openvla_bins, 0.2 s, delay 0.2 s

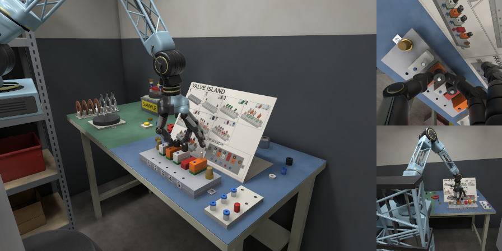R -42 55 856, 7 93 35, 100 -5 -7, 21, tips 0 -24 176, 30 95 176, 0 20 178, -30 95 176. Base. Camera 443, 0 -94 -35

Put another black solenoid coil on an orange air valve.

118 112 130 129 142 134 62 128 124 128 128 140 122 128 133 128 128 140 122 128 128 128
